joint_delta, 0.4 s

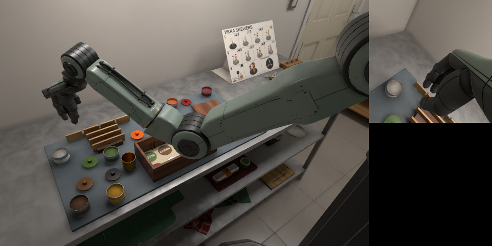R joints -3 41 82 -13 -89 19, 803 6 197, -1 0 -100, 94 -34 -1, 19, tips 20 35 149, 31 72 150, 8 73 150, -14 49 80. Torso joints 701. Base. Camera 255 468 704, 24 -73 -64, -93 -35 5

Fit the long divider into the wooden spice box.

R507513417473562551493t500508499i499498499m500497499r500500499 B500500500
